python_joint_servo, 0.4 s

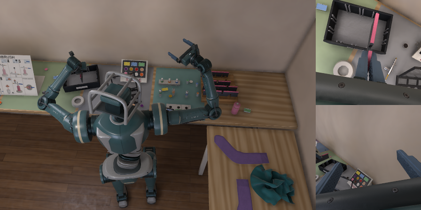R joints 29 77 34 113 -70 66 -14, 385 -356 1344, 82 57 -7, 56 -79 24, 110. L joints 75 48 -47 107 -117 106 49, 525 262 1077, 49 4 -87, 8 -100 0, 5. Torso joints 360. Base. Camera -744 -122 2424, 57 -6 -82, -11 -99 -1
right.servo_j([0.503, 1.336, 0.596, 1.973, -1.222, 1.160, -0.243])
right.gripper.move(0.110)
left.servo_j([1.311, 0.833, -0.813, 1.872, -2.038, 1.853, 0.850])
left.gripper.move(0.005)
torso.move(0.360)
base.move(0.000, 0.000, 0.000)

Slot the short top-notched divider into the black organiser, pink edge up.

right.servo_j([0.505, 1.343, 0.591, 1.970, -1.218, 1.156, -0.243])
left.servo_j([1.334, 0.885, -0.886, 1.747, -2.030, 1.727, 0.739])
left.gripper.move(0.000)
torso.move(0.359)
